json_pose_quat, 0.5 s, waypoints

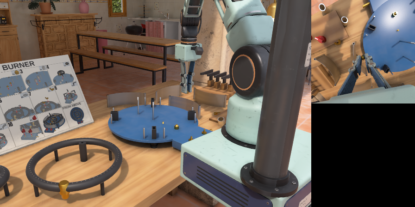R 515 -267 134, 0 0 -100, 0 100 0, 14. Base. Camera -263 520 462, 73 -59 -34, -62 -78 0
{"arm": {"position": [0.515, -0.267, 0.134], "rotation": [0.002, 0.001, 1.000, -0.002], "gripper": 0.014}, "base": [0.000, 0.000, 0.000]}

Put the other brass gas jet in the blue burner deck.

{"arm": {"position": [0.499, -0.214, 0.133], "rotation": [-0.003, -0.502, 0.865, 0.000], "gripper": 0.000}}
